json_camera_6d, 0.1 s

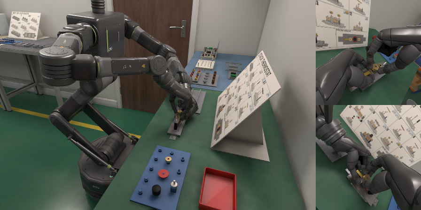R 89 22 816, -2 87 50, 100 -1 4, 12, tips 14 32 124, 24 58 125, 6 60 125, -10 40 62, -21 40 56. L 93 50 833, -55 75 -37, -78 -31 54, 6, tips 15 -32 124, 15 -61 125, 7 -44 65, -10 -42 57, -21 -41 52. Base. Camera 491, 1 -87 -50
{"right": {"position": [0.089, 0.022, 0.816], "rotation": [-0.038, -0.501, 0.865, 0.999, -0.005, 0.041], "gripper": 0.012, "thumb": [0.014, 0.032, 0.124], "index": [0.024, 0.058, 0.125], "middle": [0.006, 0.060, 0.125], "ring": [-0.010, 0.040, 0.062], "little": [-0.021, 0.040, 0.056]}, "left": {"position": [0.093, 0.050, 0.833], "rotation": [-0.284, -0.586, -0.759, -0.784, -0.314, 0.536], "gripper": 0.006, "thumb": [0.015, -0.032, 0.124], "index": [0.015, -0.061, 0.125], "middle": [0.007, -0.044, 0.065], "ring": [-0.010, -0.042, 0.057], "little": [-0.021, -0.041, 0.052]}, "base": [0.000, 0.000, 0.000]}

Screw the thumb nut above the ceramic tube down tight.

{"right": {"position": [0.089, 0.023, 0.816], "rotation": [0.412, -0.453, 0.791, 0.911, 0.219, -0.349], "gripper": 0.000, "thumb": [0.016, 0.039, 0.122], "index": [0.023, 0.055, 0.124], "middle": [0.006, 0.055, 0.123], "ring": [-0.010, 0.040, 0.059], "little": [-0.021, 0.041, 0.054]}, "left": {"position": [0.093, 0.050, 0.833], "rotation": [-0.284, -0.586, -0.759, -0.783, -0.315, 0.536], "gripper": 0.000, "thumb": [0.015, -0.040, 0.123], "index": [0.016, -0.056, 0.124], "middle": [0.007, -0.044, 0.065], "ring": [-0.010, -0.043, 0.057], "little": [-0.021, -0.041, 0.052]}, "base": [0.000, 0.000, 0.000]}
